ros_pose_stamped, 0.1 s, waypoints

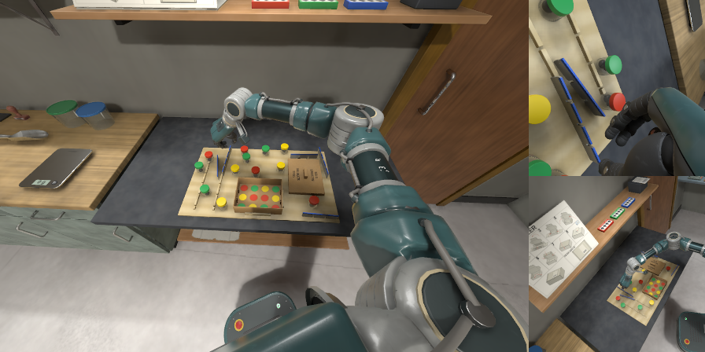R 687 -91 124, 38 -28 -88, 17 96 -23, 21, tips 15 29 125, 24 65 125, 6 65 125, -10 40 66, -22 39 60. Base. Head -21 52. Camera 125 -30 608, 57 -22 -79, -36 -93 0
pose: {position: {x: 0.6873, y: -0.0912, z: 0.1238}, orientation: {x: 0.058, y: 0.969, z: -0.131, w: 0.203}}
gripper: {position: 0.0211}
thumb: {thumb_x: 0.0152, thumb_y: 0.0287, thumb_z: 0.1246}
index: {index_x: 0.0236, index_y: 0.0646, index_z: 0.1255}
middle: {middle_x: 0.0065, middle_y: 0.0650, middle_z: 0.1253}
ring: {ring_x: -0.0099, ring_y: 0.0401, ring_z: 0.0665}
little: {little_x: -0.0216, little_y: 0.0385, little_z: 0.0597}
base: {forward: 0.0000, left: 0.0000, turn_left: 0.000}
head: {pan: -0.367, tilt: 0.906}

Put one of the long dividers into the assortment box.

pose: {position: {x: 0.6752, y: -0.0736, z: 0.1212}, orientation: {x: 0.163, y: 0.981, z: -0.059, w: 0.082}}
gripper: {position: 0.0203}
thumb: {thumb_x: 0.0152, thumb_y: 0.0288, thumb_z: 0.1246}
index: {index_x: 0.0238, index_y: 0.0641, index_z: 0.1257}
middle: {middle_x: 0.0065, middle_y: 0.0645, middle_z: 0.1255}
ring: {ring_x: -0.0098, ring_y: 0.0403, ring_z: 0.0659}
little: {little_x: -0.0214, little_y: 0.0385, little_z: 0.0596}
base: {forward: -0.0003, left: -0.0002, turn_left: -0.001}
head: {pan: -0.363, tilt: 0.906}
